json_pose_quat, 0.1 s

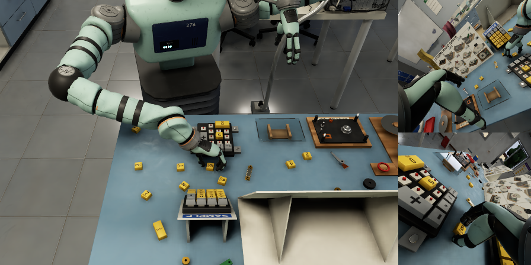R 552 -2 814, 1 4 -100, 40 92 4, 32, tips 13 17 104, 18 61 105, 3 61 106. L 394 254 1065, 0 0 -100, -100 0 0, 81, tips 13 10 103, 18 -89 104, 3 -90 105. Base. Camera 1119 -174 1575, -67 16 -72, 24 97 0
{"right": {"position": [0.552, -0.002, 0.814], "rotation": [0.002, 0.204, 0.979, 0.022], "gripper": 0.032, "thumb": [0.013, 0.017, 0.104], "index": [0.018, 0.061, 0.105], "middle": [0.003, 0.061, 0.106]}, "left": {"position": [0.394, 0.254, 1.065], "rotation": [0.002, 0.707, -0.707, -0.001], "gripper": 0.081, "thumb": [0.013, 0.010, 0.103], "index": [0.018, -0.089, 0.104], "middle": [0.003, -0.090, 0.105]}, "base": [0.000, 0.000, 0.000]}

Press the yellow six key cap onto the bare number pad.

{"right": {"position": [0.553, -0.003, 0.814], "gripper": 0.026, "thumb": [0.013, 0.022, 0.104], "index": [0.018, 0.057, 0.105], "middle": [0.003, 0.055, 0.105]}, "left": {"rotation": [0.001, 0.707, -0.707, -0.001]}}
